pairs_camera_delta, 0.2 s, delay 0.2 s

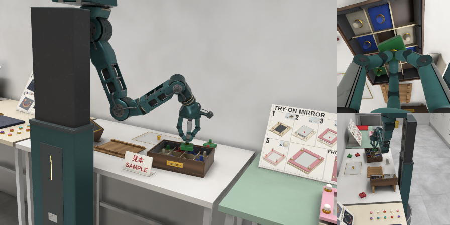R 81 109 1334, -7 97 24, -88 5 -47, 7, tips 0 -11 152, 10 6 152, -10 6 152. Base. Camera 538, 6 -97 -23

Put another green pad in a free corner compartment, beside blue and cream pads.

position x=+39 y=+23 z=-46 rotation rx=-1.1 ry=+11.3 rz=+1.9 grip=-7 thumb thumb_x=+0 thumb_y=+15 thumb_z=-9 index index_x=-20 index_y=-12 index_z=-14 middle middle_x=+19 middle_y=-11 middle_z=-13
